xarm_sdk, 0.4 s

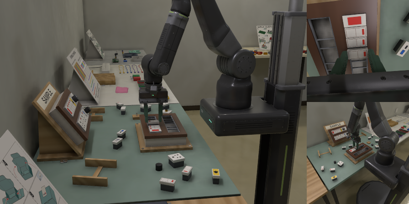R 400 25 89, 0 -1 -100, 100 -1 0, 44. Base. Camera 551 1292 544, -11 -95 -29, -99 12 -1
arm.set_servo_cartesian([399.7, 24.9, 89.3, -180.0, 0.3, 89.7])
arm.set_gripper_position(339)
base.move(0.0, 0.0, 0.0)

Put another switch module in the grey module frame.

arm.set_servo_cartesian([399.2, 25.0, 80.0, -179.9, 0.2, 89.7])
arm.set_gripper_position(266)
base.move(-0.2, 0.0, 0.0)
